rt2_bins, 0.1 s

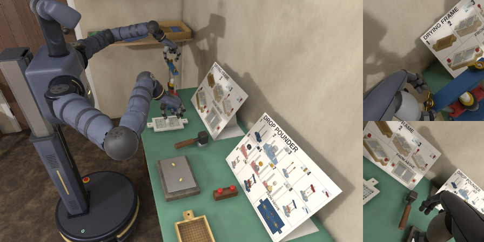R 472 -200 232, 0 0 -100, 100 0 0, 41, tips 15 19 125, 24 74 125, 6 75 126, -10 41 66, -21 39 59. L 600 340 265, 0 1 -100, -100 6 0, 44, tips 18 -16 125, 24 -75 125, 7 -75 125, -10 -40 66, -21 -39 60. Base. Camera 279 -995 837, 23 76 -61, 96 -27 2

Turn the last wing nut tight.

0 128 128 128 128 128 128 148 128 128 128 128 128 128 128 128 128 128 128 128 128 128 128 132 129 128 126 128 117 137 128 128 128 128 128 128 128 128 128 128 128 128 128 128 128 128 128 128
